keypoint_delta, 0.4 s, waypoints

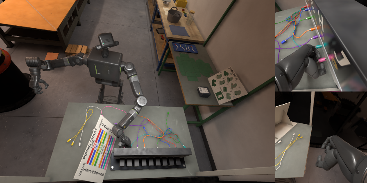R -583 893 552, 34 93 -10, -29 0 -96, 14, tips 18 26 106, 17 68 108, 6 44 74, -10 40 66, -22 40 59. L 60 1164 203, -19 87 -44, -97 -24 -5, 11, tips 18 -29 107, 17 -66 108, 7 -43 74, -10 -40 66, -22 -39 59. Base. Camera 2057, 12 81 57, 99 -15 0

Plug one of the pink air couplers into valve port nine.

R500500500502500504499500496t500500501i500500500m500500500r500500500l500500499 L501501500506501501493498500t500495500i500505500m499499500r500500500l500500500 B500500500
